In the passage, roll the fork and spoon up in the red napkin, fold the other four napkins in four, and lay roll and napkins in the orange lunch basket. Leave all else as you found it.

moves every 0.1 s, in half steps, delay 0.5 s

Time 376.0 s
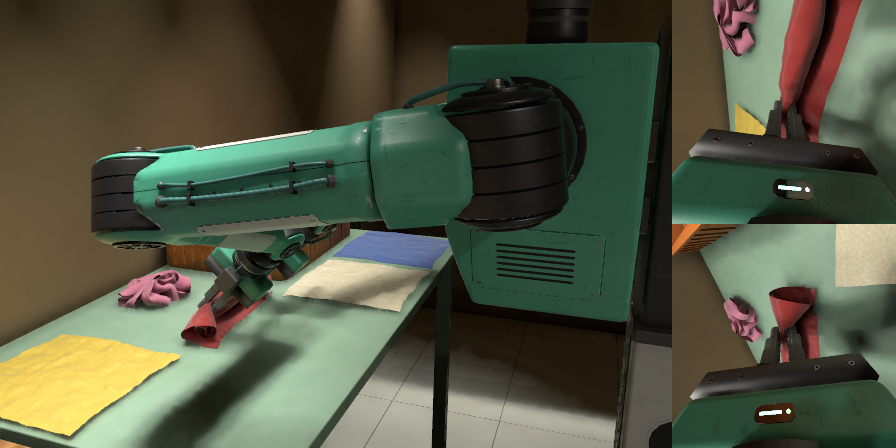C515 R454616558433573515568568473012e558545606 L440616523436573525568569474008e446543428

R499506497502498501500 L497506501503500504500
R498508499 L497506501
R498510499502498501500 L498508499
R499510497 L497506501501500503500
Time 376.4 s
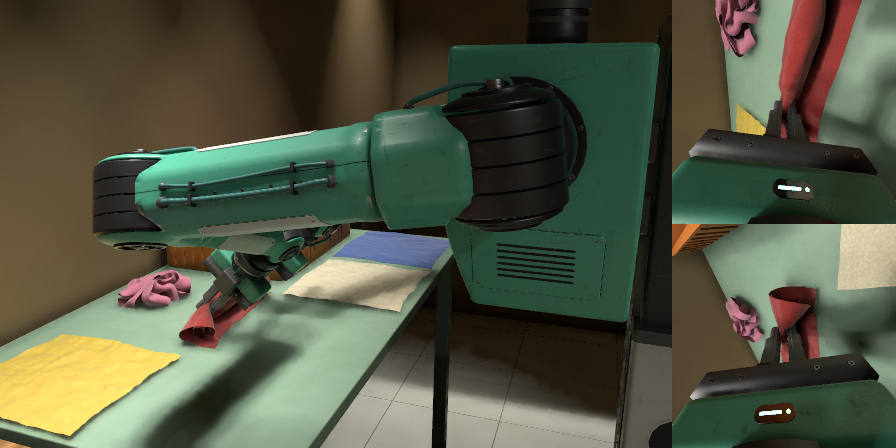C515 R454616558432572515567569474011e558546606 L440616523435572525567569474008e446543428

R499510497502498501500 L497508501503500504500
R498508499 L497506501503500504500
R497508496502498501500 L497506501
R502498496 L502498496
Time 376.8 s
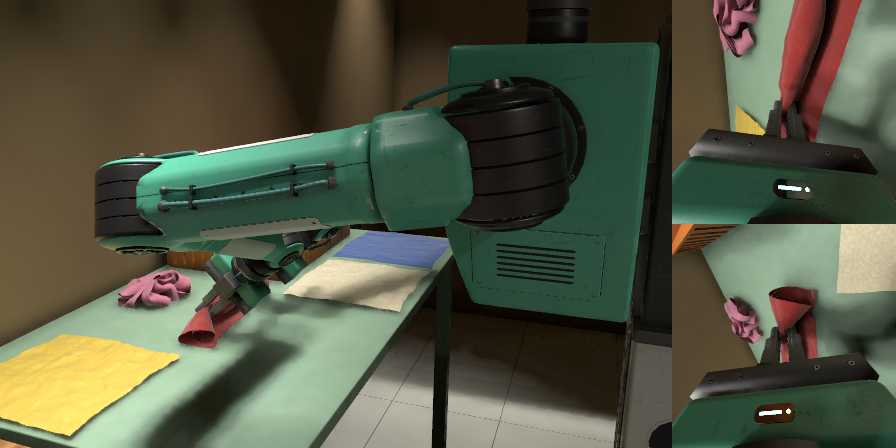C515 R453618559431571516566570474011e558547606 L439618524435571525566570474008e447544428

hold
hold
hold
L501498498
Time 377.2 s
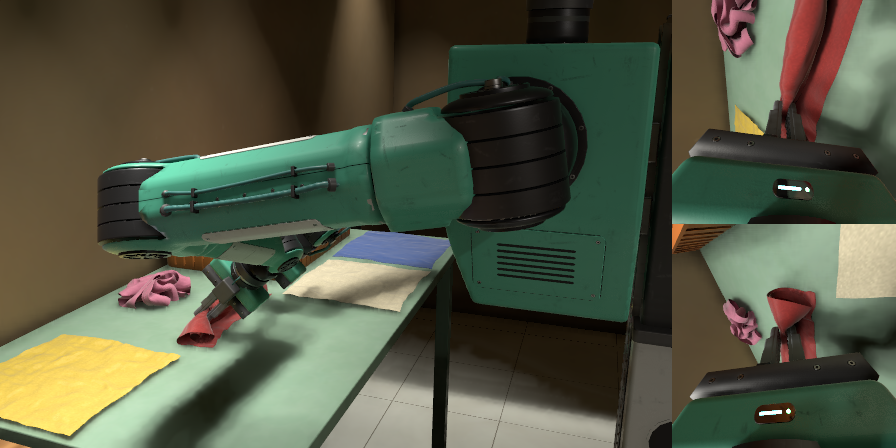C515 R452620559430569516565572474011e558549605 L438620524433570526565571475008e447546429

hold
hold
hold
hold
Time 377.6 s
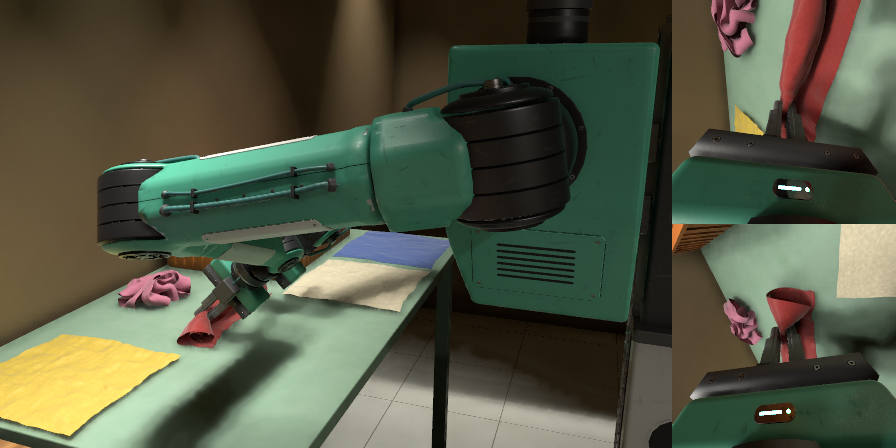C515 R452620559430569516565572475011e558549605 L439620524433570526565571475008e447546429

R502498496 L501498498501500503505
hold
R502498496501498498510 L499498497502500501510
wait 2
L503498499
R501498498502500501507 L503498499500500500506
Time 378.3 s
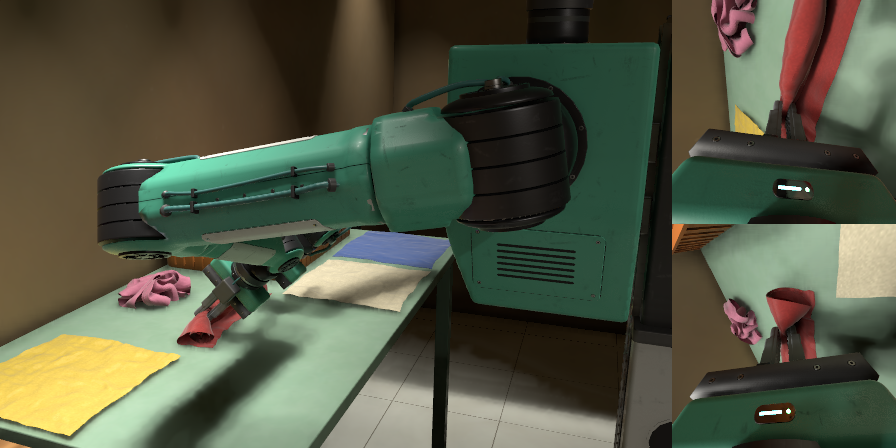C515 R452620559430569516565572475011e558549605 L439620524433570526565572475010e447546429

hold
R502498496501500498500
R506496496 L504496496
R512494495499500497500 L512494493
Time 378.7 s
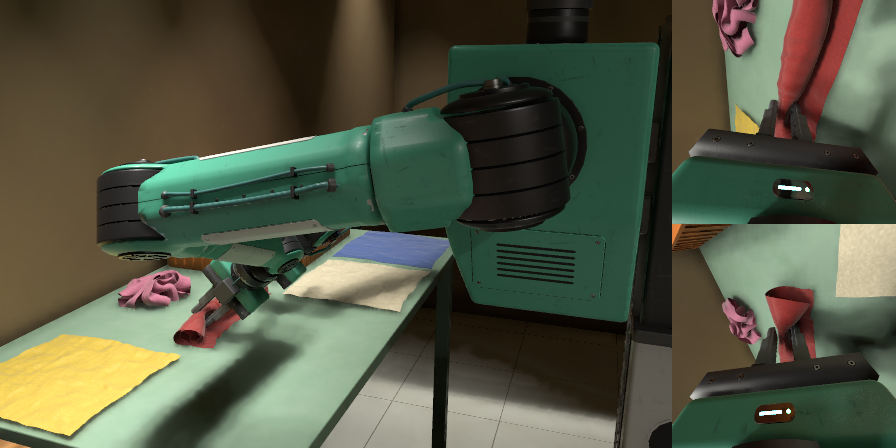C515 R453620559430570515566571475021e558549605 L438620524433569526565572475020e447546428

R518494491498500495500 L518494491499500497500
R521492490496500494500 L520492492
R522490491497500492500 L521490490499500497500
R522484491497500487500 L523486489497500492500
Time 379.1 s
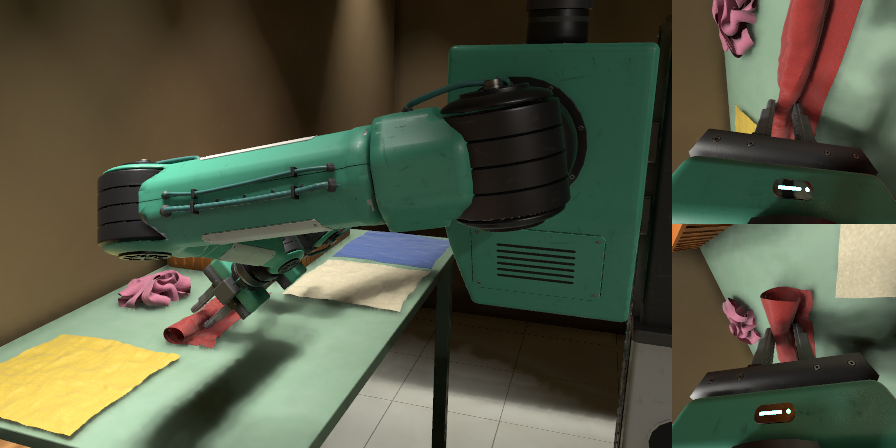C515 R453620559430570516566571476028e557549605 L439620524433570526565572475026e447546429

R523478489494500481500 L523478489495500484500
R521470488491500478500 L521472488491500478500
R518468491491502473500 L518468491491500473500
R512468493490500471500 L513470491490500471500e493472492
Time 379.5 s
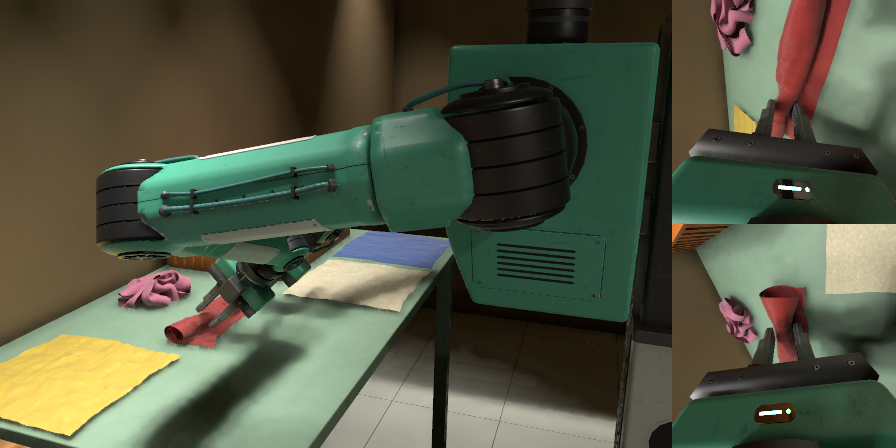C515 R455619558432572515568569475028e559548606 L441619523434570526566571475026e447546428

R508472493490500471500e475462497 L509474491488500470500e495476493
R504476496490500471500 L502474492486500469504
R498476495488500470500 L499476488487500467500
R496478494488500470507 L495478487488500465500
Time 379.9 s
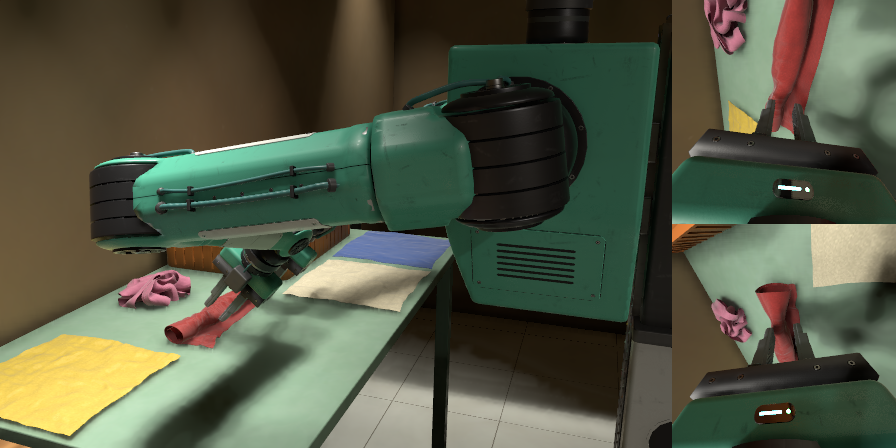C515 R460615556442581511576558472028e559542607 L446615521442578523573563472026e446543426

R496478494488502470500 L494480486487500467500
R498482495489502472500 L495482488490500471505
R498484495493500479500 L496484489492500476500
R498488495495500484500 L497488492495500484500
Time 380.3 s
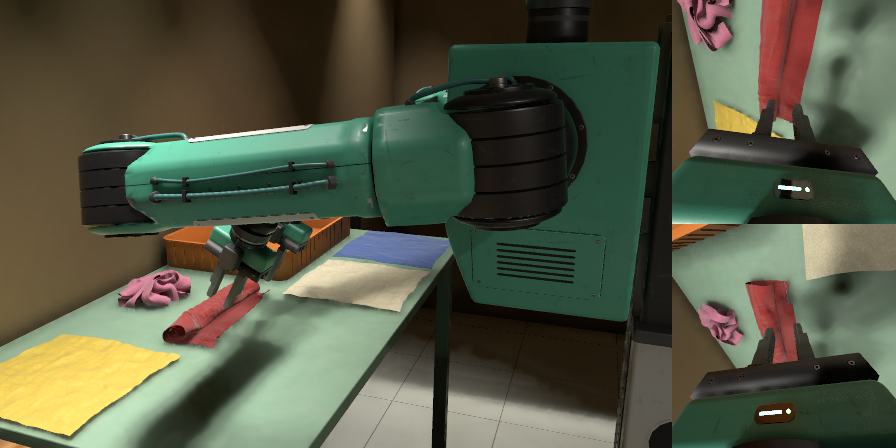C515 R462609555461592505586538468028e555535607 L448609519461591515585542467030e444538424

L501494494
hold
L503498499500500500500
L501498498
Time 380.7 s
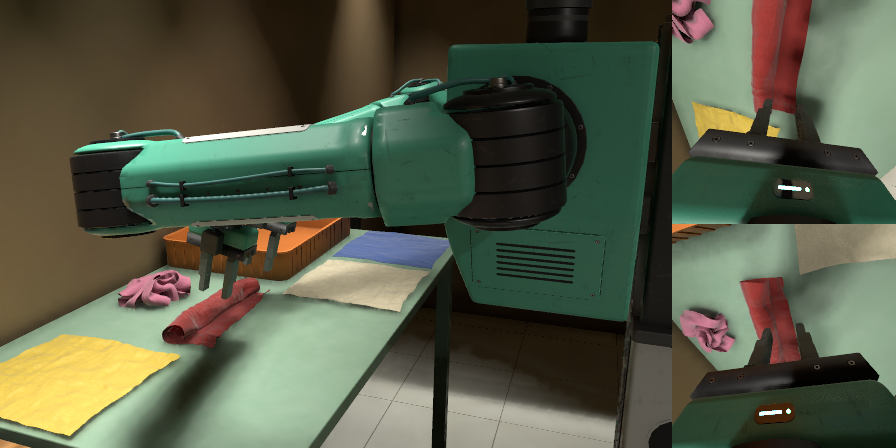C515 R461605554482598496592516464035e548531604 L447605517484598506592518464035e444538423

hold
R501494507500500496504 L498502508500500500508
R501486530500500487500 L496510531499500497500
R499480551501500480506 L491516554498500495510
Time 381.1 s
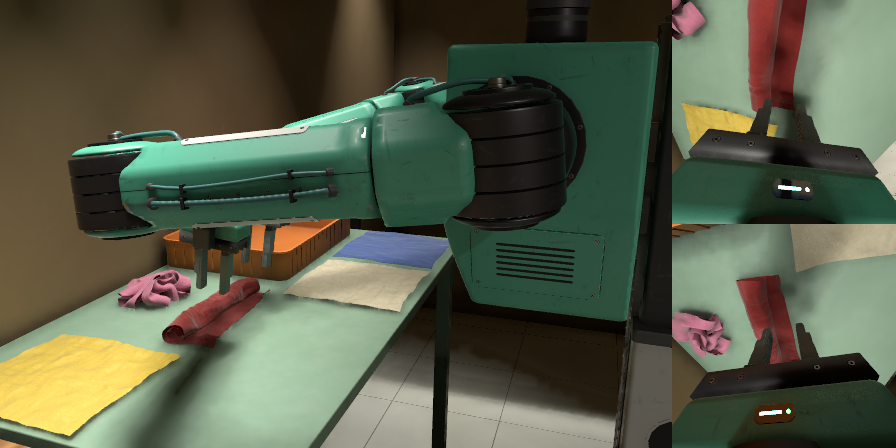C515 R461604554489599494593508464035e545531603 L446604516491600504593510464035e444538422

R499476566501500476500 L489522568496500494500
R498472568500498473505 L487524572497500492511e536514585
R497472565499498470500e464484482 L489524568497500492500
R496478554498500472500 L490524556498500495500
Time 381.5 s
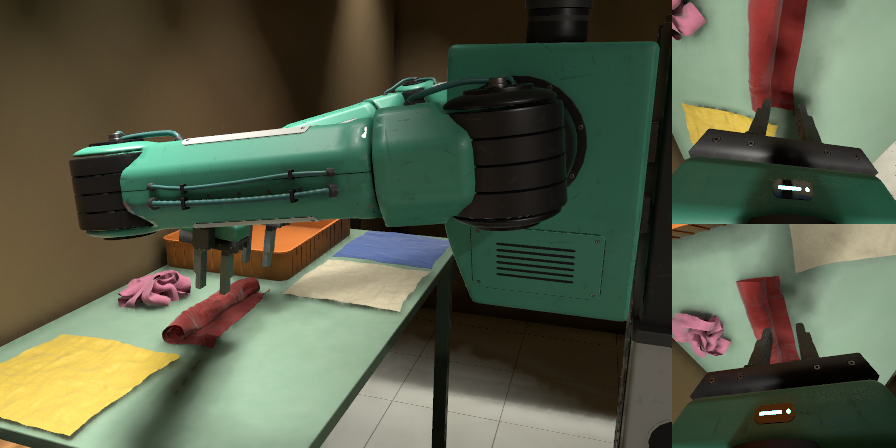C515 R461603554490599494593507464039e545531603 L446604517491600504593510464043e444538423

R492484539496500476500 L494528539499500497500
R490494524494498477500 L496532527501500498500
R487498513494498477500 L498534517501500498500
R488502507495500479500 L498536508
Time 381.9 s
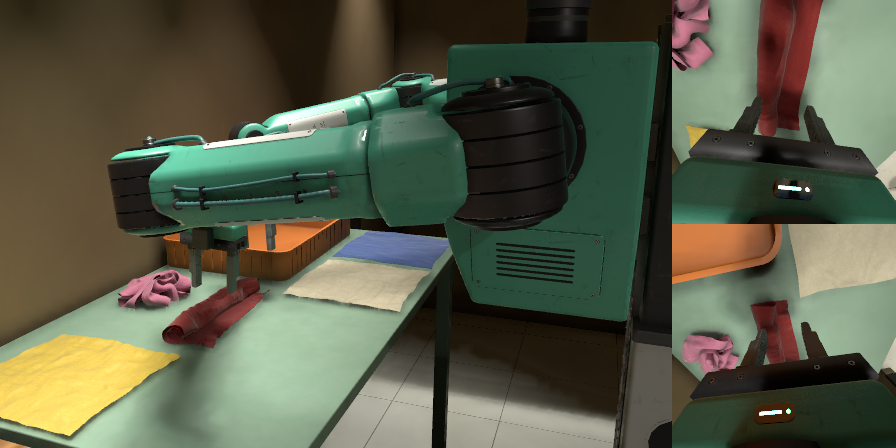C515 R460599568508599493593490464050e543528602 L444609531497600501593503464064e450541439

R490502506495500482500 L500530504500500500500
R494500504497500487500 L501522503
L502508501500500500500
R502498496500500500500
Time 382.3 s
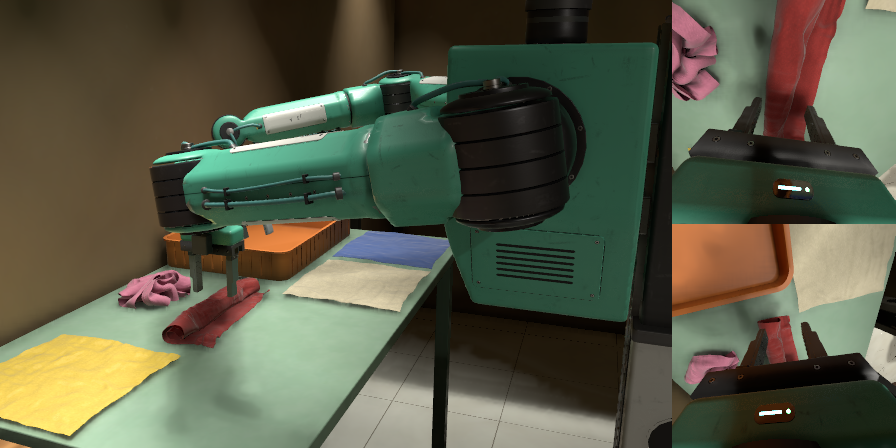C515 R459596578527596489590471466050e535527598 L442615541500600500593499464064e458545451

hold
hold
R501498498 L502498496
hold
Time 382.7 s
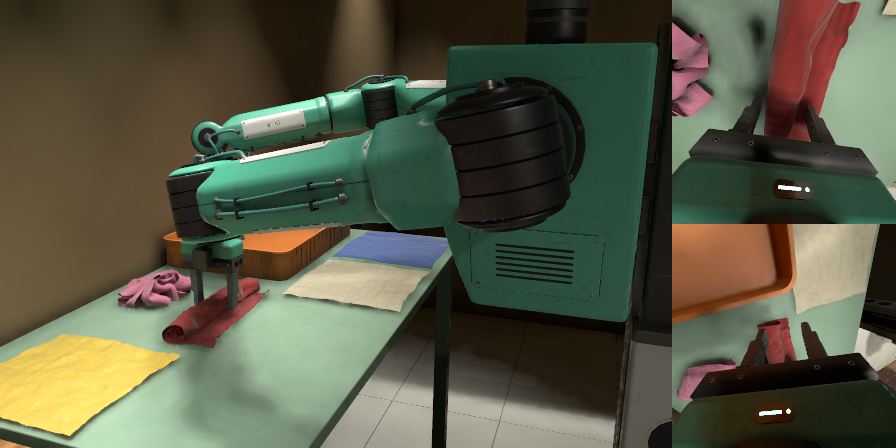C515 R456597580539591485585459468050e526529592 L441622543501600499593498464064e461549454

L502502496
L502506496
L502508496
L502508496
L502508496
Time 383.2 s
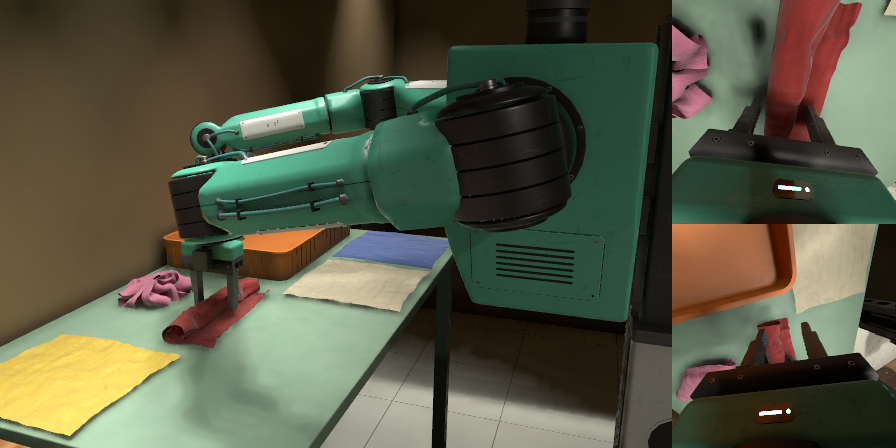C515 R456597580539591485585458468050e526529592 L441623543501600499593498464064e462549455

L503506499
L503502499
L502498496
hold
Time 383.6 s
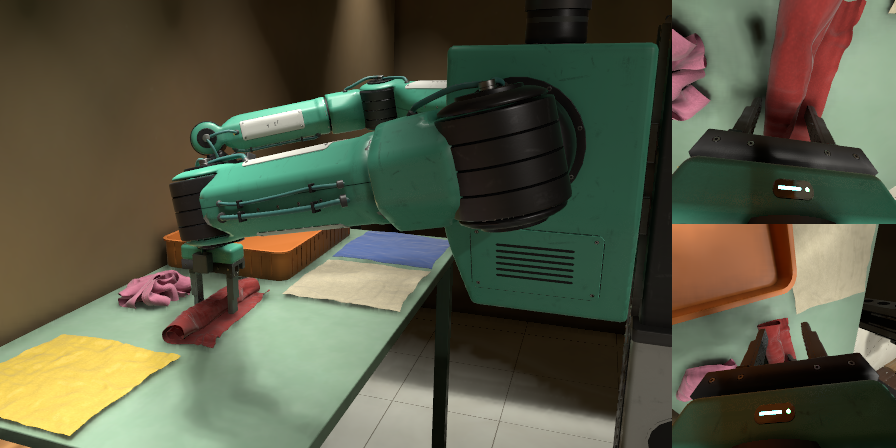C515 R456597580539591485585458468050e526529592 L441624543501600499593498464064e462550455

hold
hold
hold
hold
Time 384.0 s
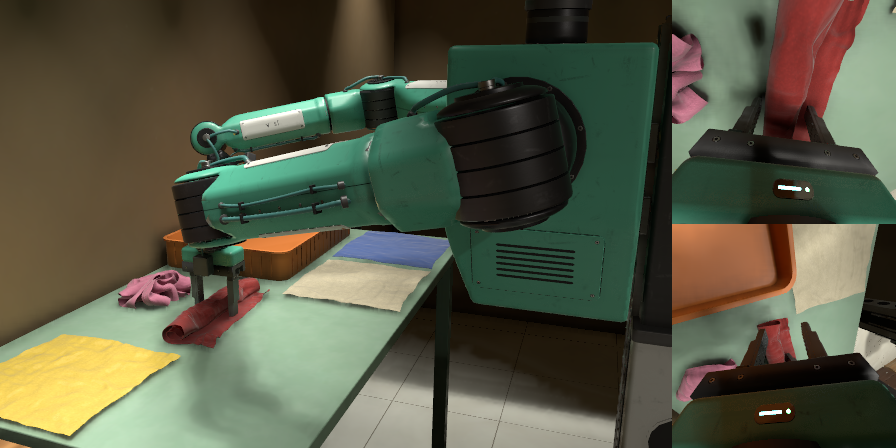C515 R456597580539591485585458468050e526529592 L442625543502600499593498464064e463551455

L501496498
L498494499500500500497
hold
L501496498500502500497
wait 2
L502496496500500500497
hold
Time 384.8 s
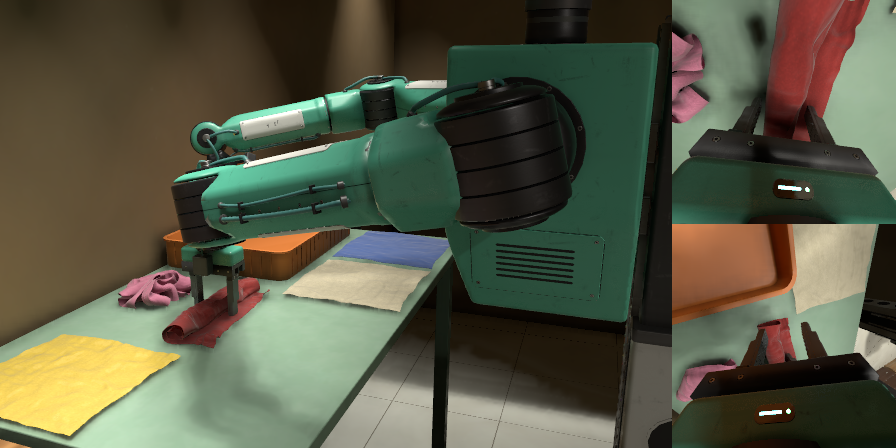C515 R456597580539591485585458468050e526529592 L441625543501600499593498464064e463551455

L502498496500500500497
hold
L502498496502500501497
hold
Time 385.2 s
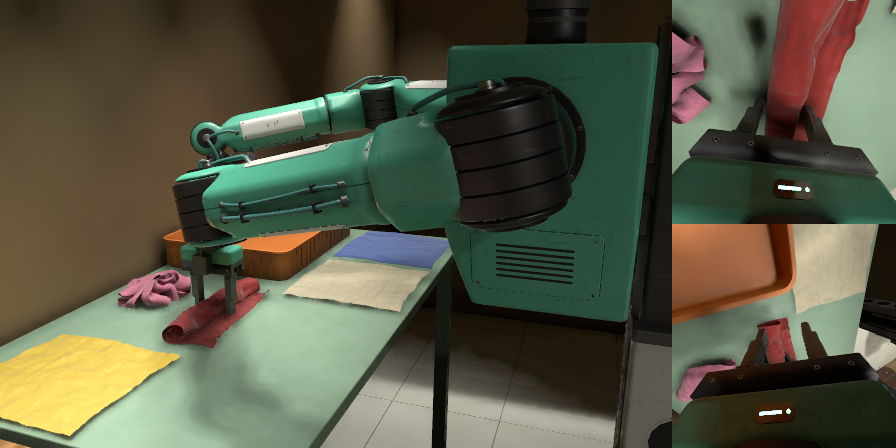C515 R456597580539591485585458468050e526529592 L441625544502600499593498463058e463551456

L502498496500500500497
hold
hold
hold
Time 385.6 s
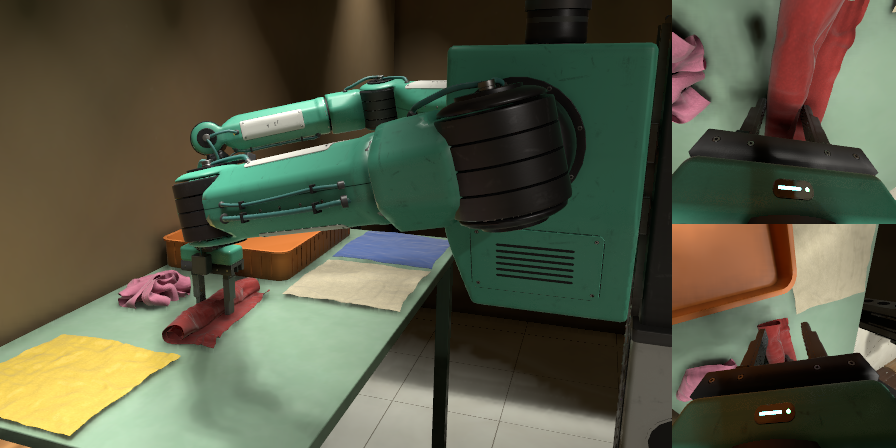C515 R456597580539591485585458468050e526529592 L441625543502600499593498463052e463551456

L502496496500500500497
hold
L501498498500500500497
hold
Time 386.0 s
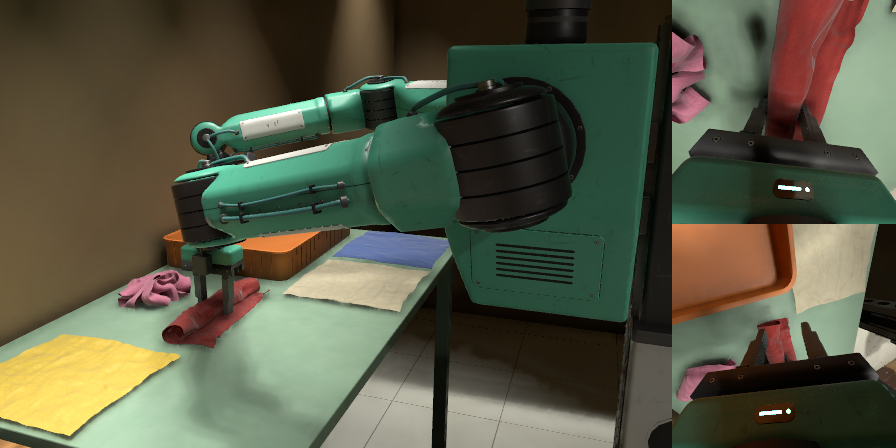C515 R456597580539591485585458468050e526529592 L441625543502600499593498463046e463551455

L502498496500500500497
hold
L502496496502500501497
hold
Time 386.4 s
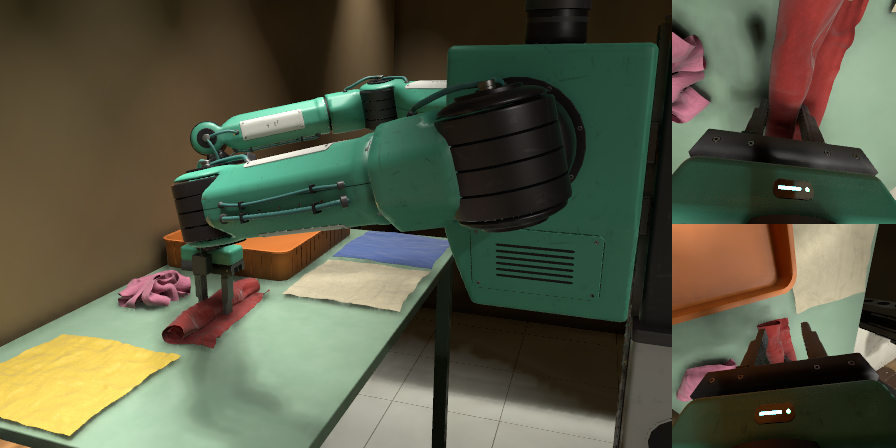C515 R456597580539591485585458468050e526529592 L441625543502600499593498463043e463550455

L502498496500500500497
hold
L501498498500500500497
hold
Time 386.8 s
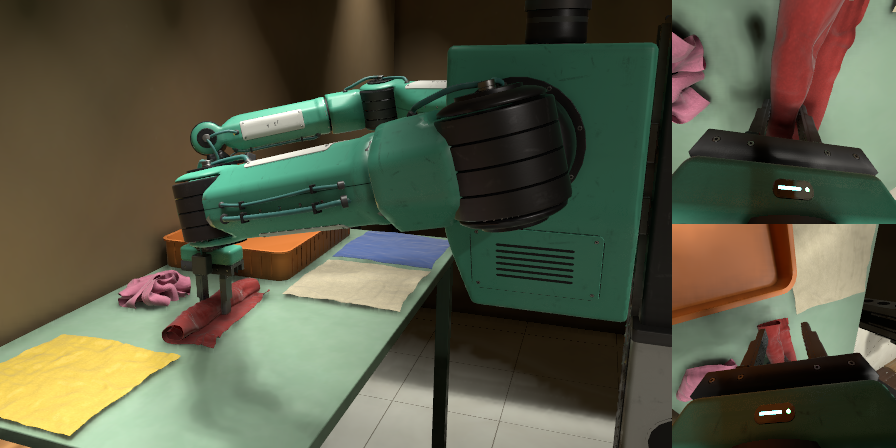C515 R456597580539591485585458468050e526529592 L441625543502600499593498463037e463551455

L502498496500500500497
hold
hold
hold
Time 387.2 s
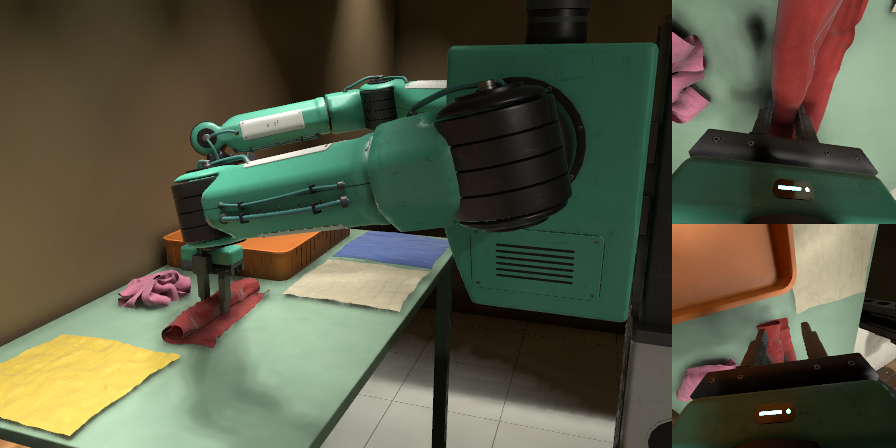C515 R456597580539591485585458468050e526529592 L441625543502600499593498463031e463551455

L502496496500500500497
hold
L501498498502500501497
hold
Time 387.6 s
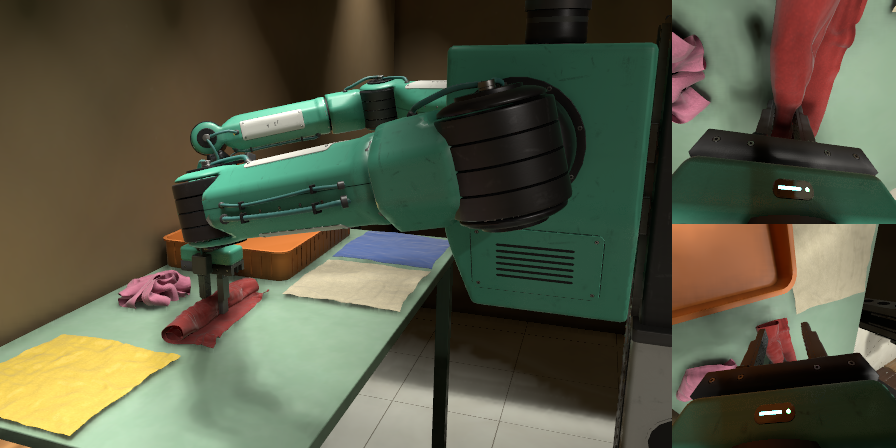C515 R456597580539591485585458468050e526529592 L441625543502600499593498463025e463551455

L502498496500500500497
hold
L504498497500500500497
hold
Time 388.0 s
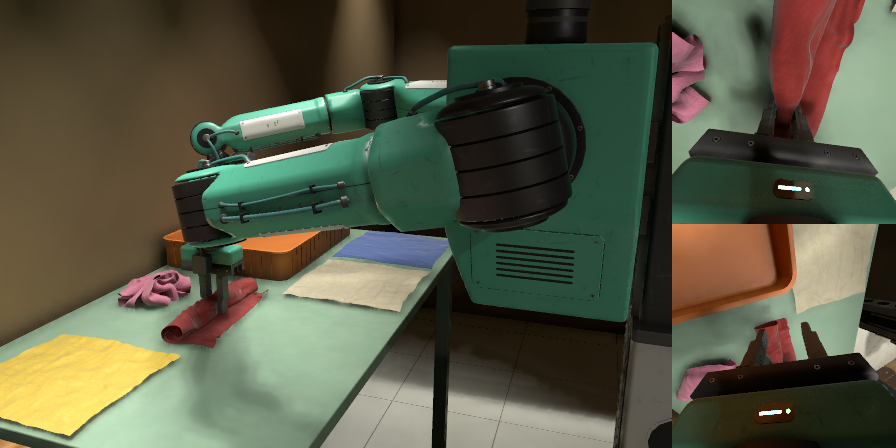C515 R456597580539591485585458468050e526529592 L441625543502600499593498463022e463551455

L502498496500500500497
hold
L502498496500500500497
hold
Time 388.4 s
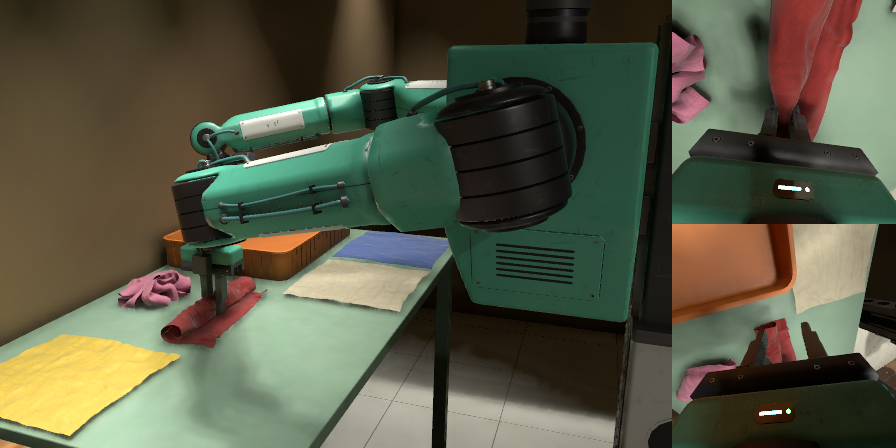C515 R456597580539591485585458468050e526529592 L441625543502600499593498463016e463551455

hold
hold
hold
hold
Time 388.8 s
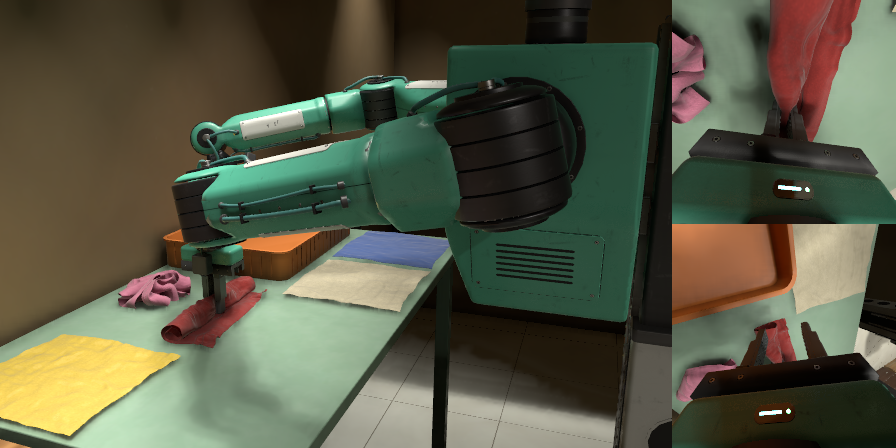C515 R456597580539591485585458468050e526529592 L441625543502600499593498463011e463551455

hold
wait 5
L502496496
hold
hold
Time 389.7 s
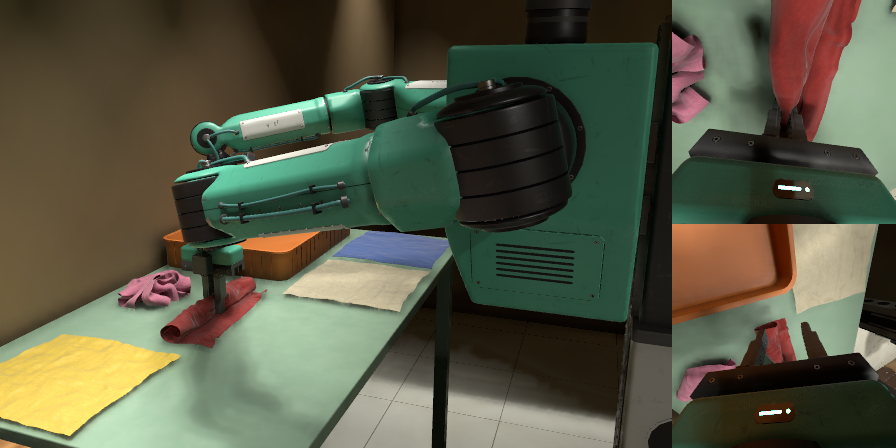C515 R456597580539591485585458468050e526529592 L441625543502600499593498463010e463551455

R500498496499500497500 L504494497505498509500
R496500494498500495500 L504488497507498517500
R495500491498500495500 L504484496509500522500
R495500491498500495500 L504484496512500526500
R495500493497500492500 L504484497511500528500
R495500493497500492500 L505484498511500528500
R494500490499500493500 L508488497512500526500
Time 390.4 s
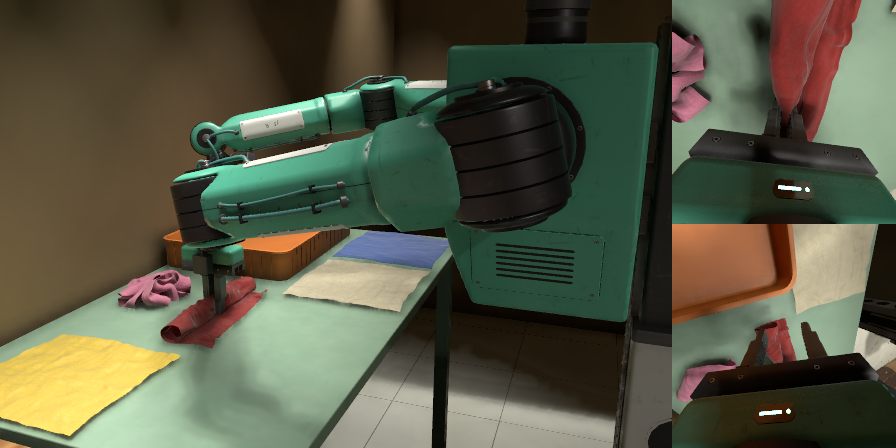C515 R456597580540590485584457468050e526529591 L442625543499600500593501464010e462550454

R495500491498500495500 L506492496512500526500e492486494
R495500488498500495500 L504492496509500527500
R494500490498500495500 L506492496511500528500
R495500488498500495500 L506492496511500528500
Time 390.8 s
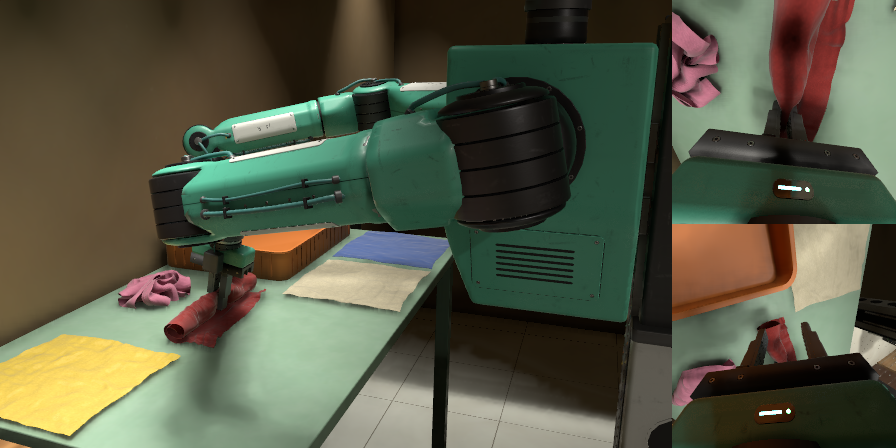C515 R454597579544588483582452469050e522531588 L442622543481598508591521465010e457548448

R495500487498500495500 L507490495510500529500
R495500484498500495500 L507490495512500530500
R495500484498500495500 L509492495512500530500
R494498486499500493500 L507492495511498532500
